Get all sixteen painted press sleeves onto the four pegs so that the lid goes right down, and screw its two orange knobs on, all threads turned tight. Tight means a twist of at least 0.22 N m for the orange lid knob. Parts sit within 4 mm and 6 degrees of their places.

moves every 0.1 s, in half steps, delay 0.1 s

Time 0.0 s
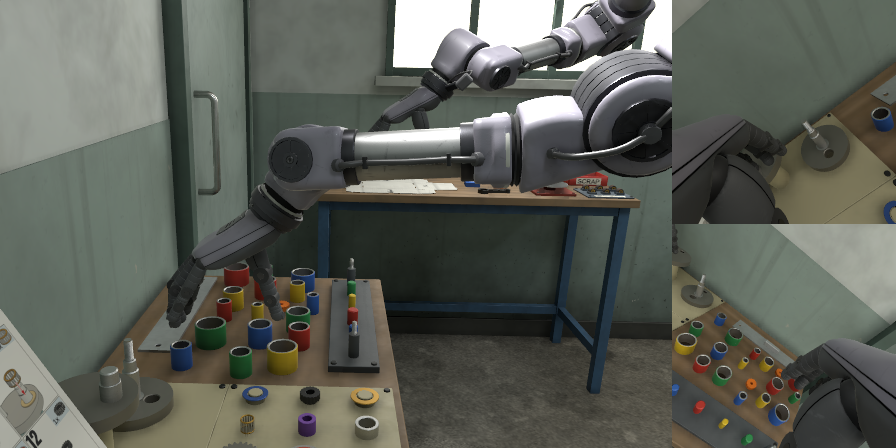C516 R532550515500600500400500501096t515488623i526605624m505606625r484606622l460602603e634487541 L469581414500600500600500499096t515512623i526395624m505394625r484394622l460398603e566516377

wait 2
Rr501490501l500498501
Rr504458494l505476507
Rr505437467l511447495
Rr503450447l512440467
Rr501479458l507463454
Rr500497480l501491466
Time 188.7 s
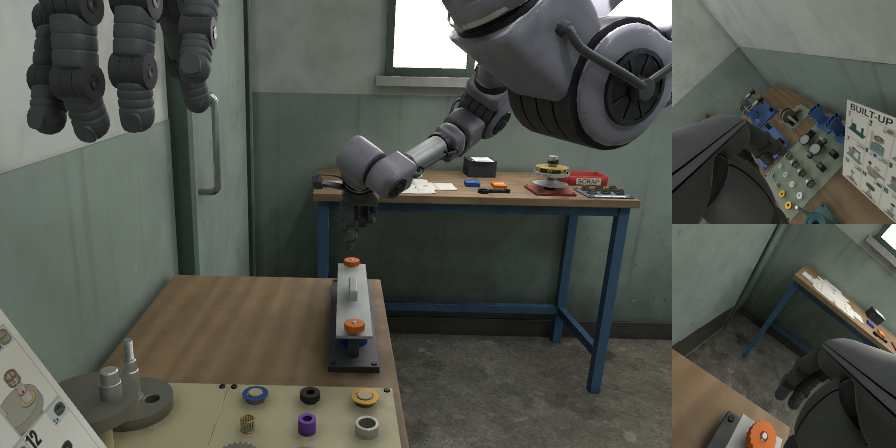C516 R507593540500600504496496600046t515516624i523577625m505578625r489540566l473538559e576527555 L476511325500600500522500598096t515512623i526395624m505394625r484394622l460398603e549509364

R453448476500468500500
R458454480500472500500
R466464486500478500500
R478478489500486500500
R487486494500490500500
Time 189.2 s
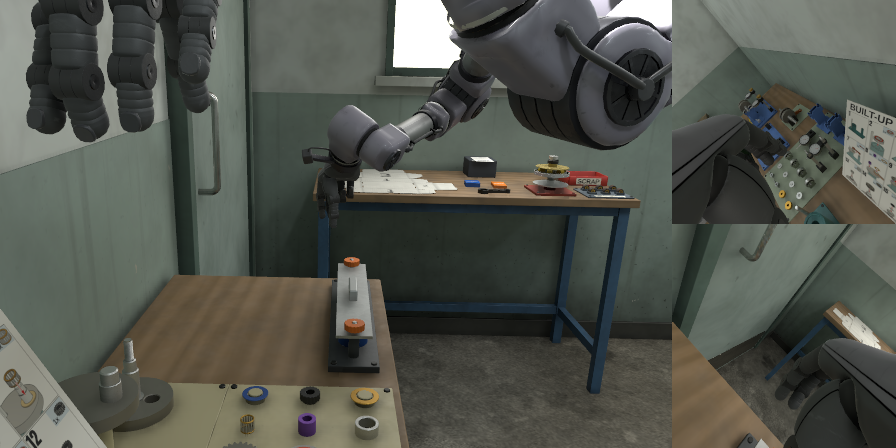C516 R497582535499600504474496596046t515516624i523577625m505578625r489540566l473538559e567520560 L476511325500600500522500598096t515512623i526395624m505394625r484394622l460398603e549509364

R495494497
R498498499
hold
hold
hold
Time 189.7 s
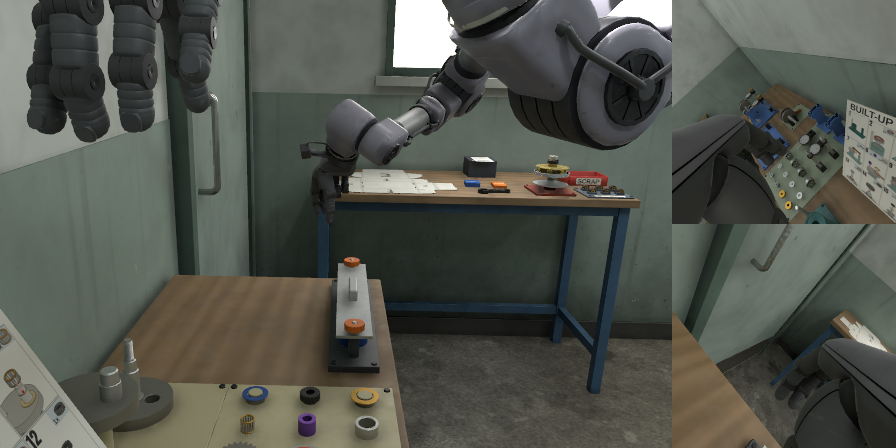C516 R497581534499600504472496596046t515516624i523577625m505578625r489540566l473538559e566519561 L476511325500600500522500598096t515512623i526395624m505394625r484394622l460398603e549509364

hold
hold
hold
hold
hold
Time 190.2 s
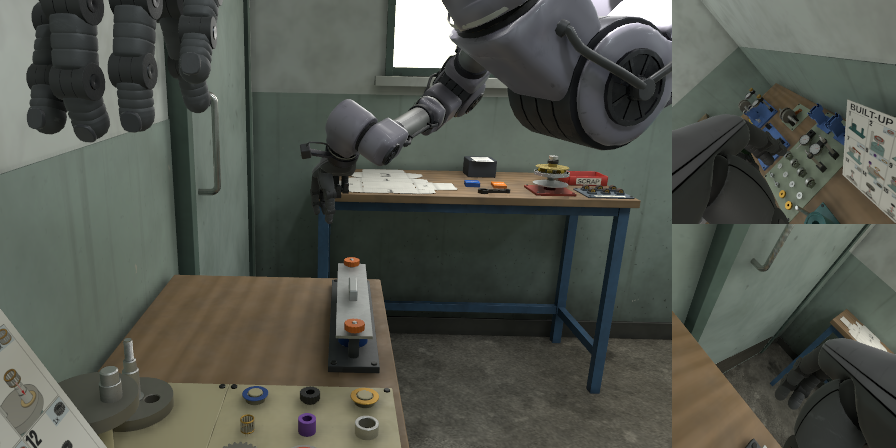C516 R497581534499600504472496596046t515516624i523577625m505578625r489540566l473538559e566519561 L476511325500600500522500598096t515512623i526395624m505394625r484394622l460398603e549509364

done
